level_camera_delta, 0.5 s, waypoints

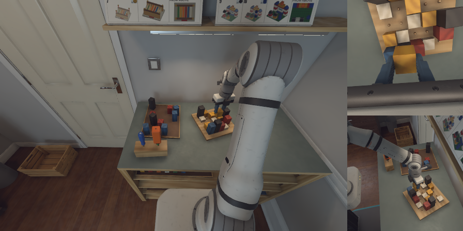R 281 566 585, -1 100 0, 97 1 24, 36. Base. Camera 755, 0 72 69, 100 0 0

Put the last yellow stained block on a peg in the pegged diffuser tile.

R608495508500491499492 B500500500
